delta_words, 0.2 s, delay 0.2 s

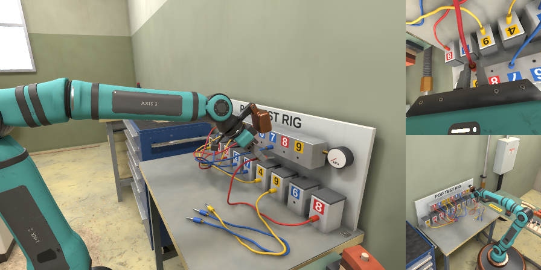R 181 279 682, 66 74 10, -16 1 99, 14. Camera 479, -1 28 96, 100 2 0

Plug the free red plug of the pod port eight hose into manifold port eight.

R right 42 down 6 away 41 tipaway 1 ccw 15 tipright 1 close 13
